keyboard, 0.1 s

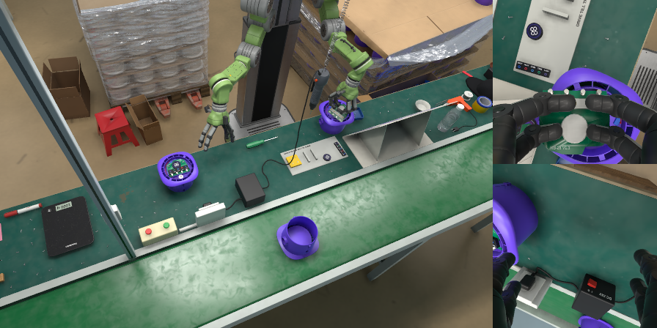R -30 1265 917, -3 89 -45, 75 32 58, 126, tips 18 -74 147, 18 74 147, -18 74 147, -18 -74 147. L 519 1246 1113, -12 98 -18, -64 6 77, 8, tips 18 17 128, 18 -7 125, -18 -20 130, -18 20 130. Base. Camera 1400, 6 84 54, 100 -8 0

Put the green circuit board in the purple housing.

L> d2 f1 w4 q6
